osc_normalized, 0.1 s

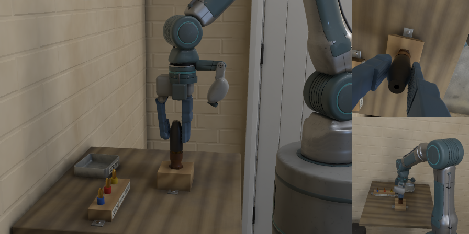R 334 303 125, -1 -1 -100, -97 -24 1, 30. Camera -118 1258 449, 43 -87 -25, -90 -44 0

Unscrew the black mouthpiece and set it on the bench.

[0.006, -0.009, 0.003, 0.004, 0.006, 0.197, 0.99]
